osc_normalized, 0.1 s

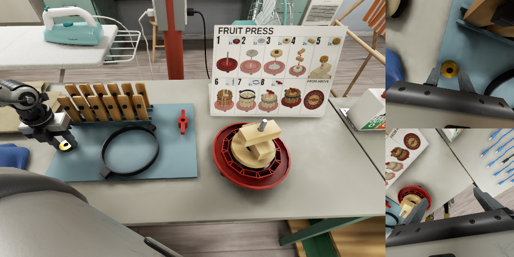R 561 -273 301, 0 0 -100, 0 -100 0, 110. L 231 543 25, 0 0 -100, 54 -84 0, 39. Base. Head 26 52. Camera 108 33 527, 56 27 -78, 43 -90 0

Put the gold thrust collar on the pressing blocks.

[0.000, 0.000, 0.000, 0.000, 0.000, 0.000, -1.00, 0.007, -0.015, 0.056, -0.003, -0.003, -0.002, 0.48, 0.000, 0.000, 0.000, 0.000, 0.000]
